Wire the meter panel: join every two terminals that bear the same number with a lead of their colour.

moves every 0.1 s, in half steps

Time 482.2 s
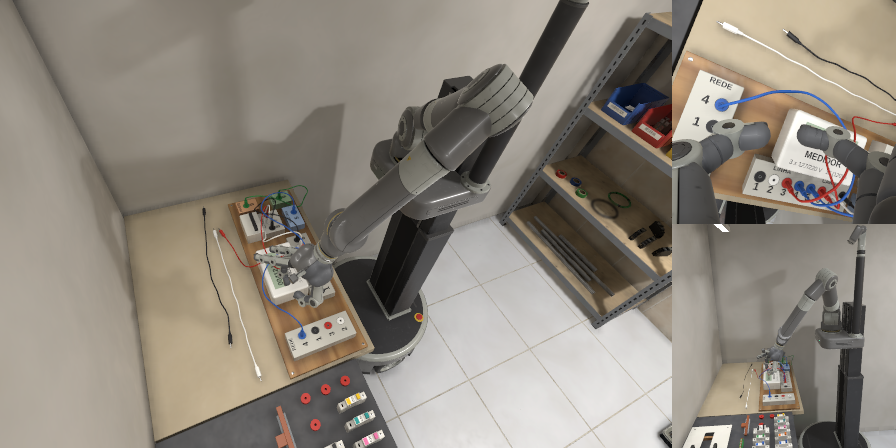C550 R496724374458591492428473564025t500475658i530624658m500523660r470625657e585583400

R461508437524442488500
R457514438528444490500
R459520439530446493500
R463524437532446493500
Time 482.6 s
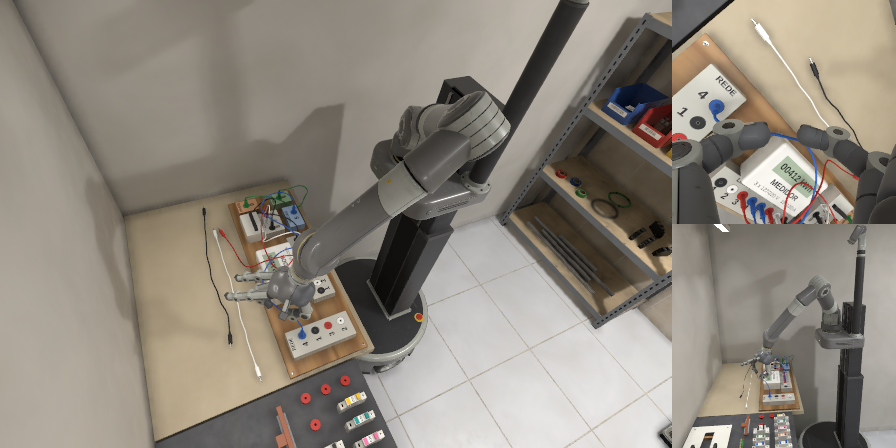C550 R488727361468595498407469520025t500475658i530624658m500523660r470625657e577593392

R463532441534448491500
R462538445538450492500
R466544448538454490500
R472550449538458490500
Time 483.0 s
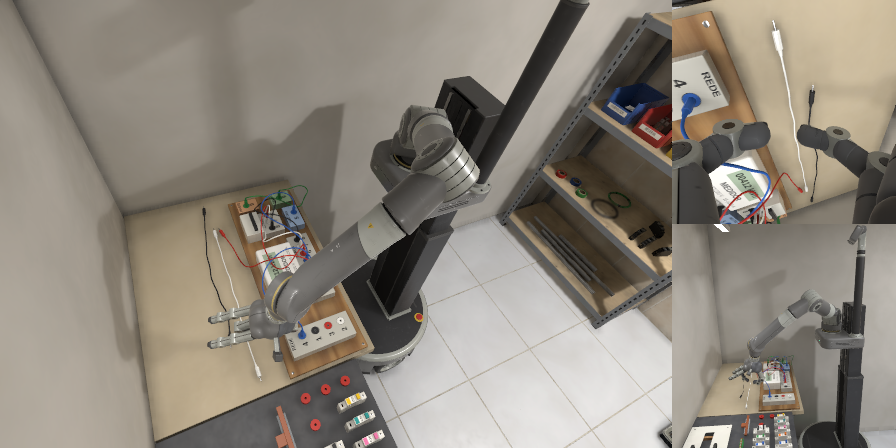C550 R480736349474595516405478476025t500475658i530624658m500523660r470625657e568611382

R476554460536464490500
R481558469534472489500
R484560473528478492500
R487566478517486497500
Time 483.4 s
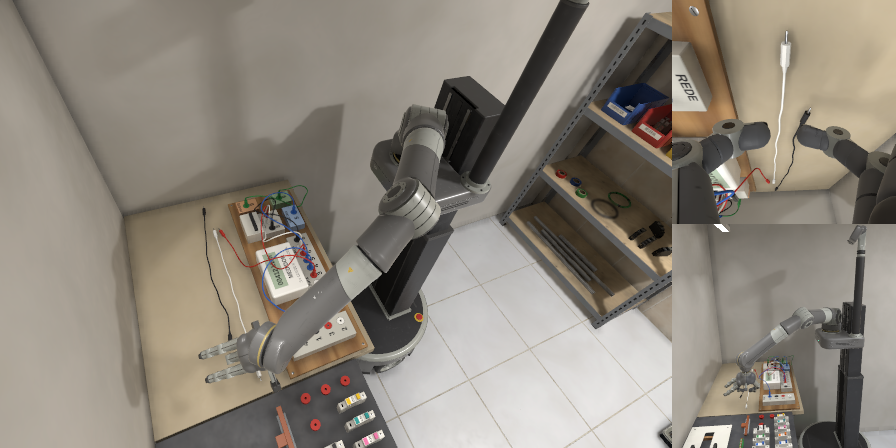C550 R475750343476591534412493454025t500475658i530624658m500523660r470625657e557635378

R492564485506494499500
R495552493
R498536498498498500500
R500518500
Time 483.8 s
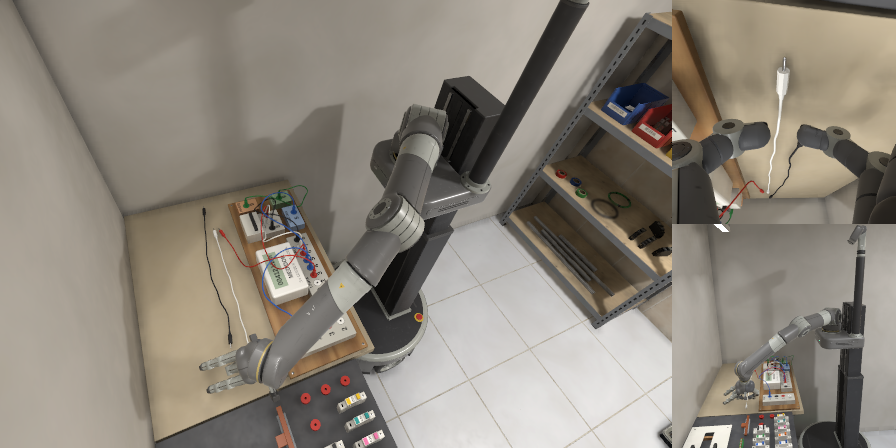C550 R475760341476590535412495452025t500475658i530624658m500523660r470625657e552648378

R500504498
hold
R500498500500500500500
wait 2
R497516506500504500500
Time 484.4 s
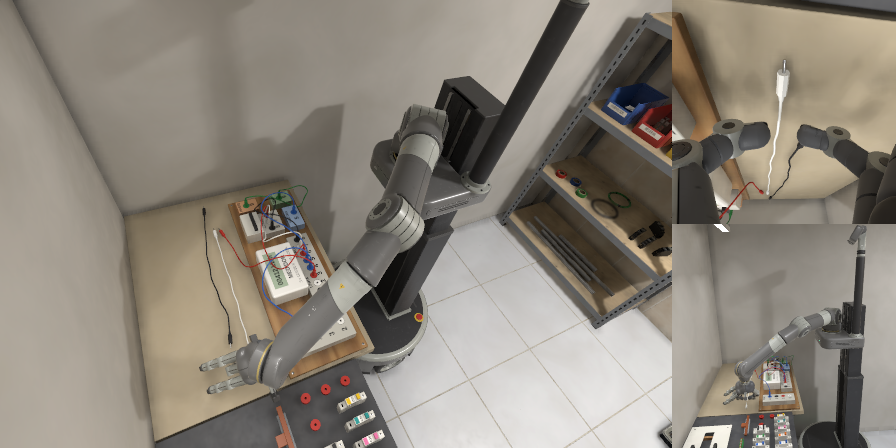C550 R475760341475591535413495452025t500475658i530624658m500523660r470625657e552648378

R494530509500506500500
R496536510
R497532504
R499526504
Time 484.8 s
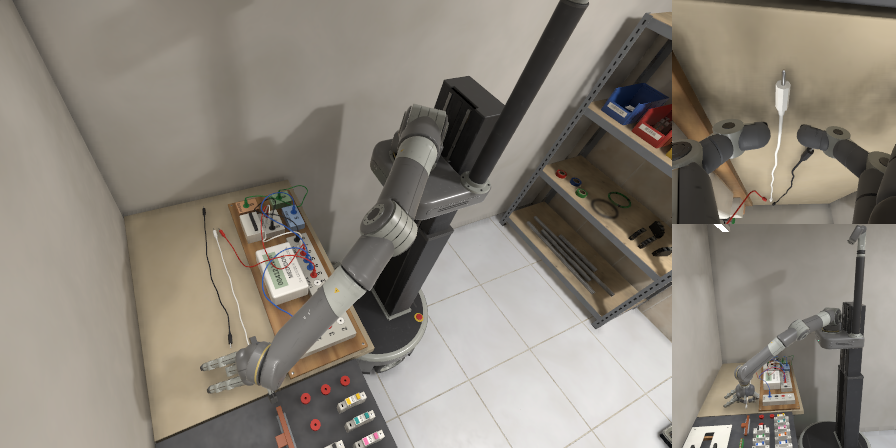C550 R474767343476590535411495454025t500475658i530624658m500523660r470625657e550655379

R500518502
R500508500
Ri500502498
hold
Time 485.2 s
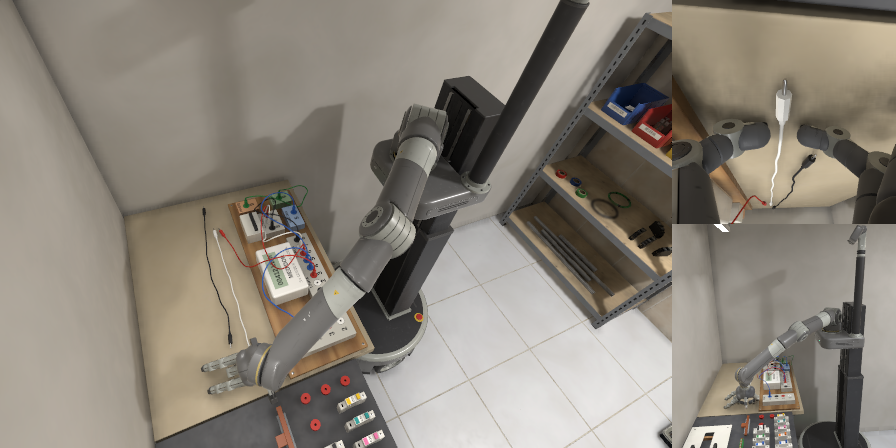C550 R474770343476591535411494454025t500475658i530624658m500523660r470625657e550656379

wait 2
Rt500504500i500501499m500496500
Rt500505500m500495500
Rm500495500
Rt500504500m500495500
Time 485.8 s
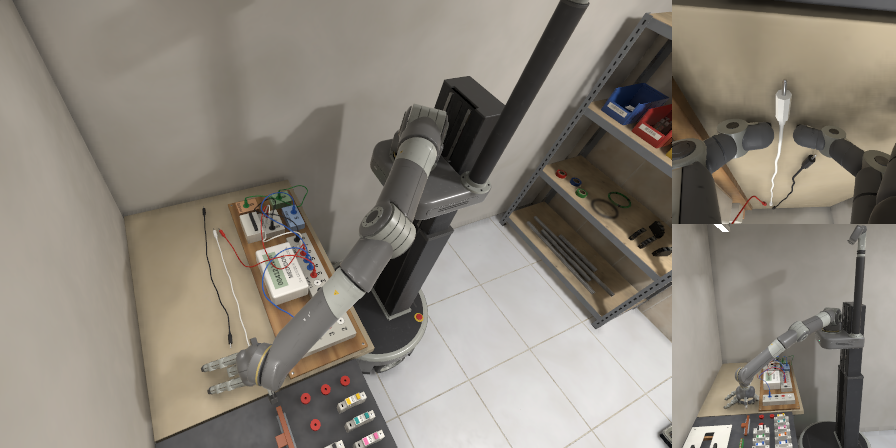C550 R474770343476591535411494454016t500479658i530624658m500518660r470625657e550656379

Rm500495500
Rt500503500m500495500
Rt500504500m500495500
Rt500504500m500495500
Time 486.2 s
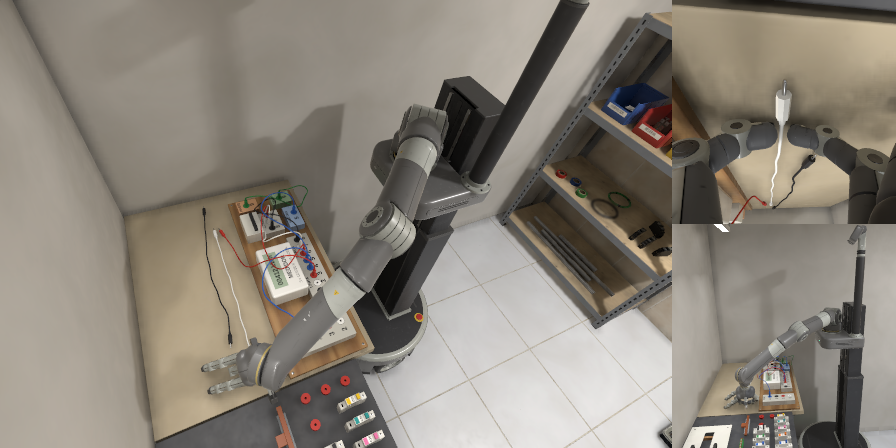C550 R474770343476591535411494454007t500482658i530624658m500512660r470625657e550656379

Rt500504500m500495500
Rt500504500m500496500
Rt500504500m500497500
Rt500505500
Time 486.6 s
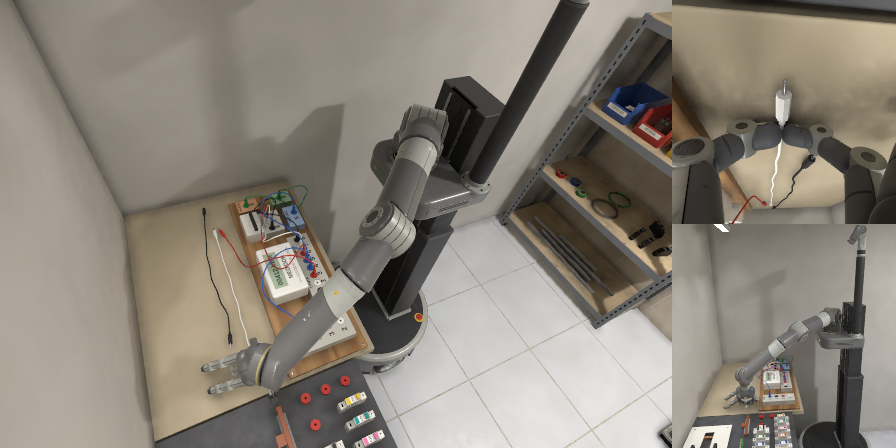C550 R474770343476591535411494454000t500486658i530624658m500508660r470625657e550656379

Rt500505500m500497500
Rt500505499m500495499
Rt500502499m500498499
Rt500504497i500500499m500493496r500498502
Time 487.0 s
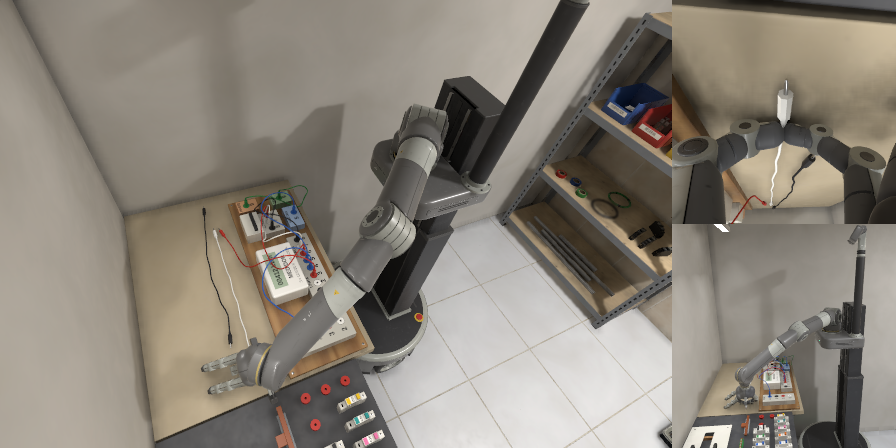C550 R474769343476591535411494454000t500488659i530624658m500508662r470625657e550656379

Rt500507495i500496503m500488492r500493506
Rt500509494i500493506m500484490r500493506
Ri500491508r500492506
R502498502t500509494i500490508r500492506
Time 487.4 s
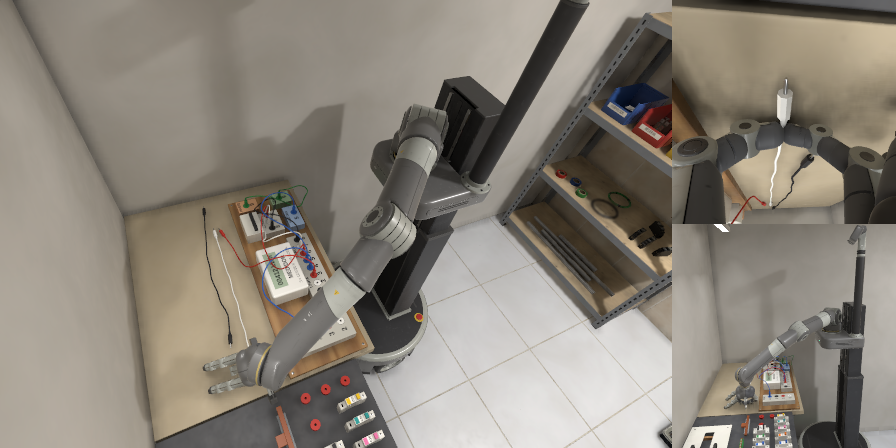C550 R474769342476591535411494454000t500489659i530620661m500508661r470618662e550656379

R501492504i500490508r500492506
R501484504r500492505
R502476502i500492506r500492505
R500470500r500492505
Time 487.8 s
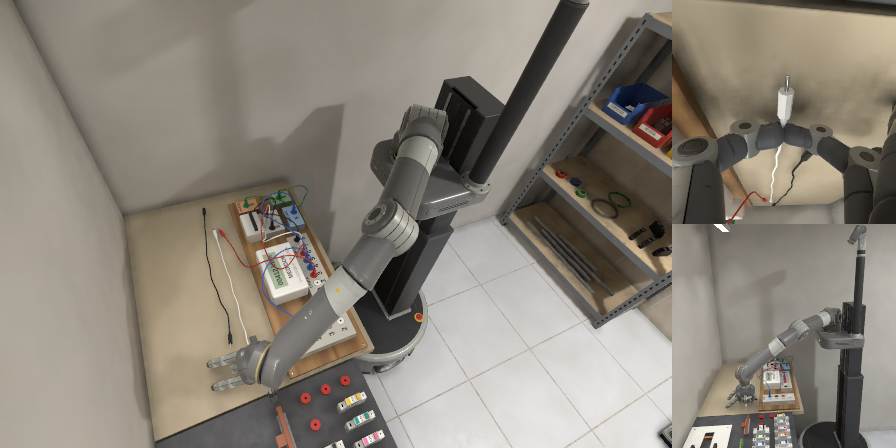C550 R474766343476591535411494454000t500489659i530611668m500508661r470607670e551653379

R500470500t500507496i500497502m500488493r500492505
R500480500t500505497i500498501m500492495r500493504
hold
Ri500499501
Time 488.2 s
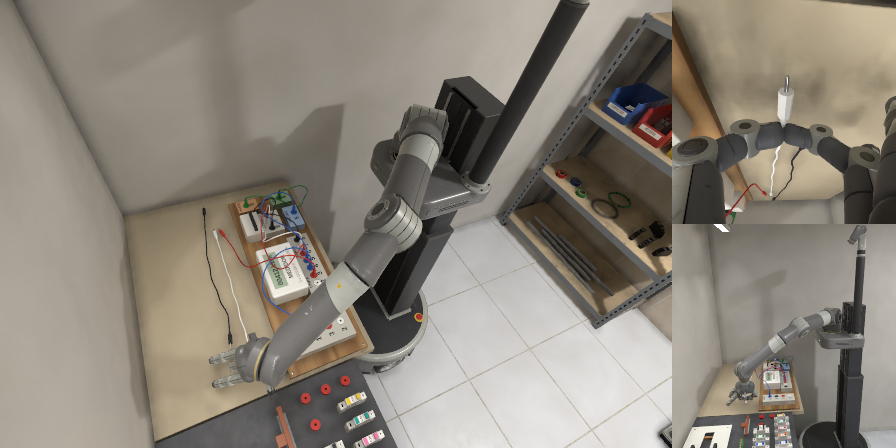C550 R474762343476591535411495454000t500489659i530607671m500508661r470599675e551649378

Ri500496502r500498500
Ri500497502
Rr500498501
R498498500i500499500m500490494r500499500
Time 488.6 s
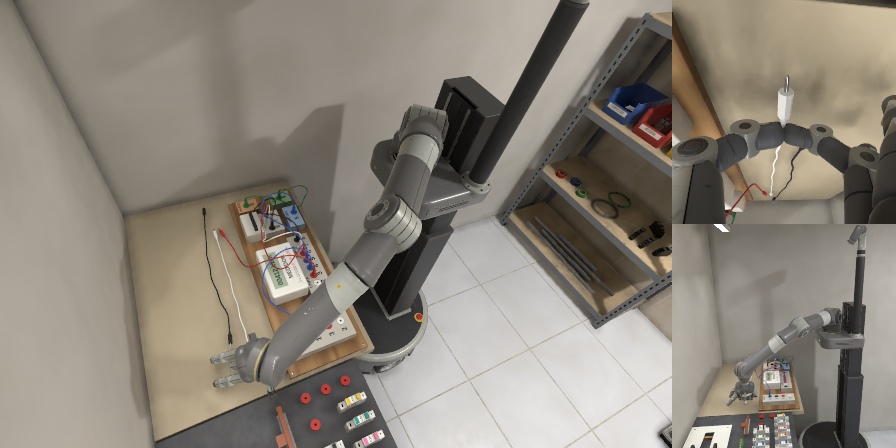C550 R474762343476591535411495454000t500489659i530605672m500508661r470597675e551650378

R491492494500496500500t500508495i500501499m500486492r500501500
R482486487498490502500t500509494i500500499m500485490r500499500
R469486479495480503500i500497502
R460490471495472505500i500495503e502504498
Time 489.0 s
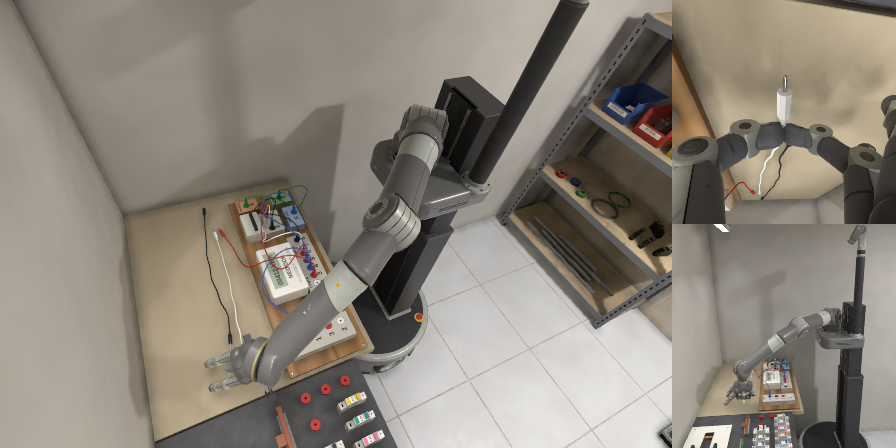C550 R470760340473591532416493447000t500489659i530603672m500508661r470595676e550649379

R460496469495468505500t500510494i500495503m500484490e502510498
R466502472497470506500t500511492i500498501m500481487
R473504479497476506500t500513491m500479485
R480506487497484504500t500515490m500476483
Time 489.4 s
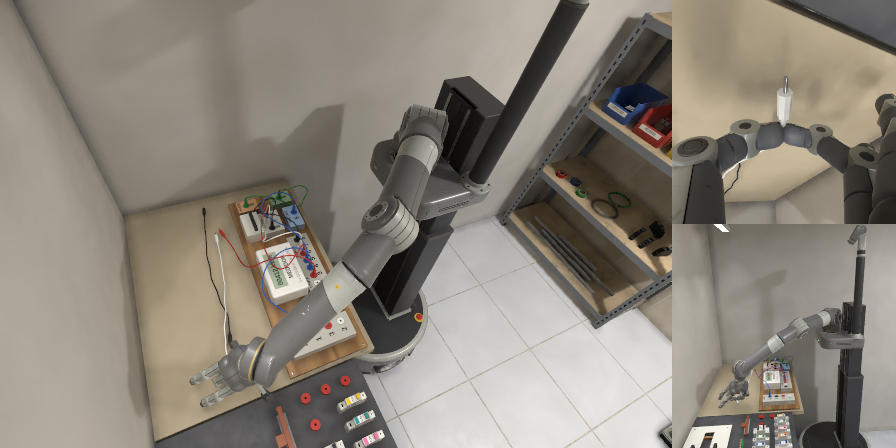C550 R462760334464590524428489431000t500489659i530599675m500508661r470595676e550651379

R491504494498492502500t500514491i500499500m500477484r500499501
R498502500t500511493i500497501m500482488r500496502
R500500500500500502500t500509494m500485490r500497501
Ri500497501r500499500
